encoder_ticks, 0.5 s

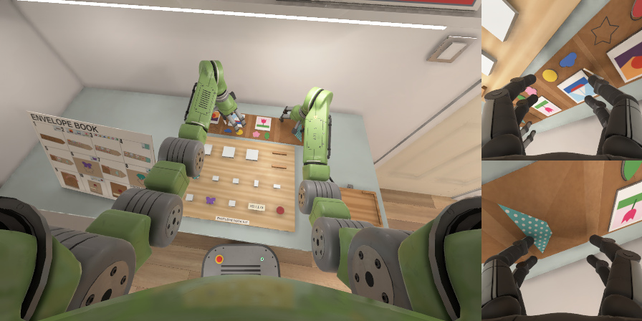R joints 6 19 19 73 152 103 79, 678 -244 34, 45 2 -89, 40 89 22, 86, tips 19 -51 147, 18 51 146, -18 51 146, -18 -51 147. L joints -10 39 23 39 155 118 8, 665 31 55, 5 -26 -96, 81 57 -11, 81, tips 19 48 147, 18 -48 147, -18 -48 147, -18 48 147. Torso joints 682. Base. Head 0 60. Camera 100 0 692, 50 0 -87, 0 -100 0
2118,2268,2270,2877,3777,3218,2952,86,19,-51,147,18,51,146,-18,51,146,-18,-51,147,1934,2496,2310,2495,3812,3387,2144,81,19,48,147,18,-48,147,-18,-48,147,-18,48,147,682,0,0,2048,2047,2732

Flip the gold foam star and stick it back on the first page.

2120,2266,2265,2877,3787,3209,2953,87,19,-52,147,18,52,146,-18,51,146,-18,-51,147,1922,2500,2291,2496,3832,3355,2169,80,19,48,147,18,-48,146,-18,-48,146,-18,48,146,682,0,0,2048,2048,2731
